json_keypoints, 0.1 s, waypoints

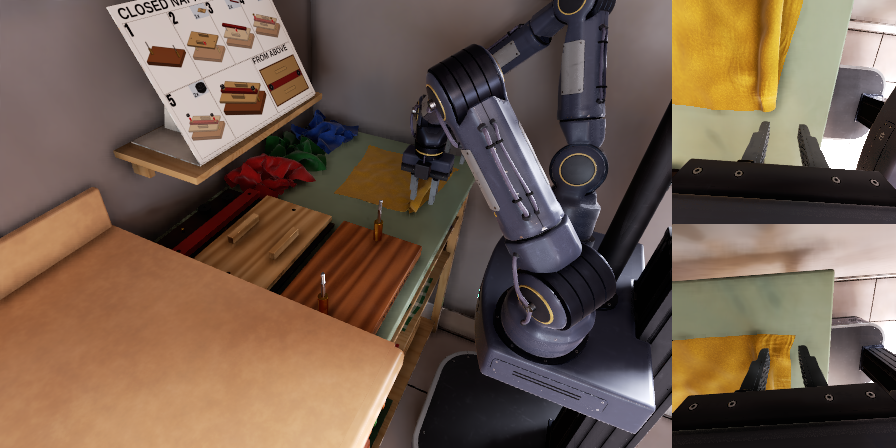R 361 -390 42, 0 0 -100, -100 0 0, 36. L 372 -114 67, 0 -3 -100, -100 0 0, 35. Base. Camera 161 797 680, 35 -71 -61, -89 -45 1
{"right": {"points": [360.4, -390.0, 162.0, 388.7, -389.7, 42.1, 333.0, -389.7, 41.9]}, "left": {"points": [372.5, -110.4, 186.9, 344.4, -113.6, 67.1, 399.5, -113.7, 66.9]}, "base": [0.0, 0.0, 0.000]}

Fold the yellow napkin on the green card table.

{"right": {"points": [361.7, -390.3, 171.7, 389.2, -389.6, 51.6, 333.6, -389.8, 51.8]}, "left": {"points": [372.8, -109.1, 186.8, 344.4, -113.4, 67.1, 399.4, -113.5, 66.7]}, "base": [0.0, 0.2, 0.000]}
